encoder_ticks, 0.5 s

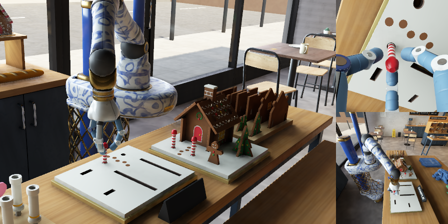R joints 69 48 21 79 -17 56 -46, 378 -454 77, 2 2 -100, 100 2 2, 29, tips 0 -22 147, 20 11 147, -19 11 147. Torso joints 578. Base. Camera 1176 -1193 573, -58 75 -33, 78 63 6
2830,2594,2287,2947,1858,2687,1525,29,0,-22,147,20,11,147,-19,11,147,578,0,0,2048

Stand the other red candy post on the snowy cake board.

2827,2480,2302,3063,1885,2682,1554,30,0,-22,147,20,11,147,-19,11,147,578,0,0,2048
